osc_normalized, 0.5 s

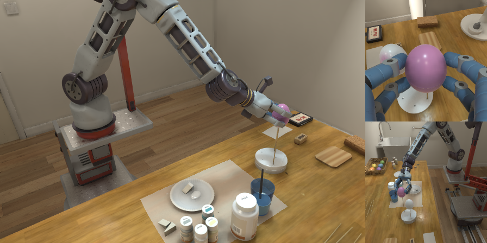R 806 491 1006, 20 80 -56, 97 -24 0, 43, tips 19 -30 146, 18 29 146, -18 29 146, -18 -29 146. Base. Camera 1319 -180 1460, -74 43 -51, 53 85 -5

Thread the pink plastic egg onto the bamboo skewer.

[0.000, 0.000, -0.025, 0.000, 0.000, 0.000, 0.55, 0.000, 0.000, 0.000, 0.000, 0.000, 0.000, 0.000, 0.000, 0.000, 0.000, 0.000, 0.000, 0.000, 0.000, 0.000]
